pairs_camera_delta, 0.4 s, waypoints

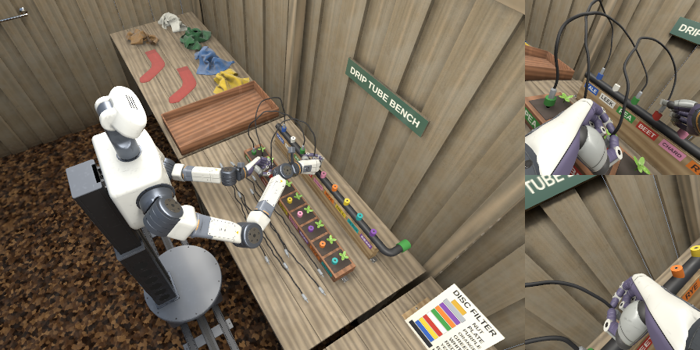R 244 -94 1560, 29 -48 83, 95 23 -20, 0, tips 18 37 106, 19 52 108, 6 44 74, -10 40 66, -21 39 60. L 50 -28 1611, 93 31 21, -18 85 -49, 0, tips 18 -33 107, 19 -51 108, 7 -43 74, -10 -40 66, -22 -39 59. Base. Camera 2204, -1 -60 -80

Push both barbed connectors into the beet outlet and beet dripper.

R: position x=+1 y=+5 z=+6 rotation rx=-0.3 ry=-0.4 rz=+0.3 thumb thumb_x=+4 thumb_y=+28 thumb_z=-21 index index_x=+7 index_y=-25 index_z=-23 middle middle_x=+0 middle_y=+0 middle_z=-5 ring ring_x=+0 ring_y=+0 ring_z=-5 little little_x=+1 little_y=+1 little_z=-4 | L: position x=+1 y=+3 z=+3 rotation rx=-0.1 ry=-0.1 rz=+0.1 grip=+1 thumb thumb_x=+3 thumb_y=-29 thumb_z=-20 index index_x=+6 index_y=+24 index_z=-22 middle middle_x=+0 middle_y=+0 middle_z=-3 ring ring_x=+0 ring_y=+0 ring_z=-3 little little_x=+1 little_y=+0 little_z=-2 | base forward=+0 left=+0 turn_left=+0.0
